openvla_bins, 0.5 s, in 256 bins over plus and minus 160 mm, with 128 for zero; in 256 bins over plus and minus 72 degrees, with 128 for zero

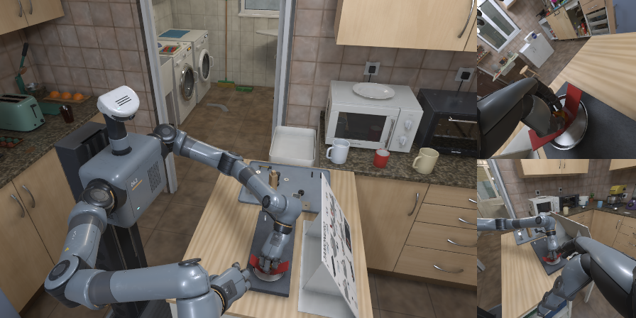R -50 302 810, -32 32 89, 87 -28 41, 96, tips 17 -13 122, 29 106 123, 6 107 125, -18 107 121. L 106 369 1133, 1 83 56, 50 -49 71, 15, tips 17 -31 122, 25 -62 124, 6 -62 124, -13 -41 61. Base. Camera 1005, 0 -83 -56

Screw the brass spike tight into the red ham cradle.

128 128 128 128 128 128 255 128 128 128 128 128 128 128 128 128 128 128 128 128 132 129 128 56 79 45 129 125 128 128 129 128 128 129 128 128 129 132 128 128 128
